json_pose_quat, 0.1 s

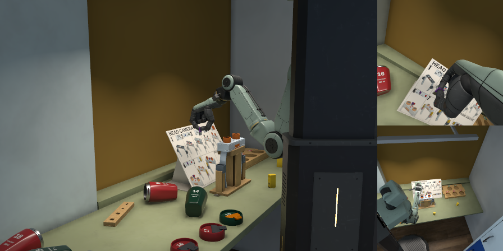R 463 381 1050, 6 11 -99, 58 81 12, 0, tips 22 44 128, 25 63 130, 8 54 76, -14 51 67. Base. Camera -1144 350 1327, 99 5 -16, 5 -100 -1
{"arm": {"position": [0.463, 0.381, 1.050], "rotation": [0.012, 0.303, 0.951, 0.060], "gripper": 0.000, "thumb": [0.022, 0.044, 0.128], "index": [0.025, 0.063, 0.130], "middle": [0.008, 0.054, 0.076], "ring": [-0.014, 0.051, 0.067]}, "base": [0.000, 0.000, 0.000]}

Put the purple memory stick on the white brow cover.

{"arm": {"position": [0.478, 0.331, 1.053], "rotation": [0.013, 0.304, 0.951, 0.057], "thumb": [0.023, 0.049, 0.125], "index": [0.026, 0.059, 0.128], "middle": [0.008, 0.054, 0.077], "ring": [-0.013, 0.051, 0.068]}}
